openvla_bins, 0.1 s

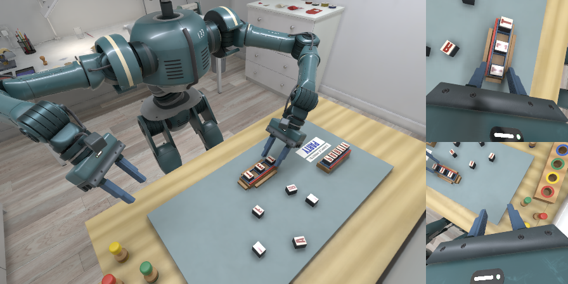R -174 101 488, 61 66 44, -22 68 -70, 45. L 193 53 730, -37 85 36, -61 -52 60, 45. Base. Camera 1406, -6 -73 -69

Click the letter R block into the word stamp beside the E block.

128 128 128 128 128 128 103 128 127 127 128 128 128 105 128 128 128
